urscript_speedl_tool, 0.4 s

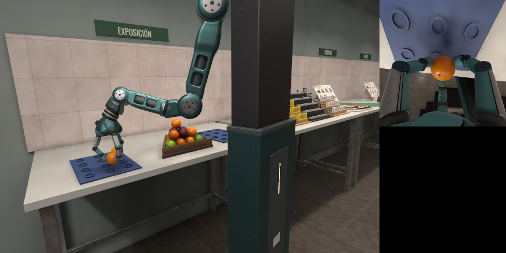R -313 263 794, 6 100 -4, 97 -5 24, 48, tips 0 -32 152, 28 16 152, -29 17 152. Base. Camera 323, -1 19 98, 100 4 0

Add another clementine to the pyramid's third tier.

speedl(in_tool([0.112, 0.189, -0.082, 0.14, 0.02, 0.31]), a=5)
rq_move(197)
set_thumb([0.000, 0.000, 0.000])
set_index([0.000, 0.000, 0.000])
set_middle([0.000, 0.000, 0.000])
set_base([0.000, 0.000, 0.000])
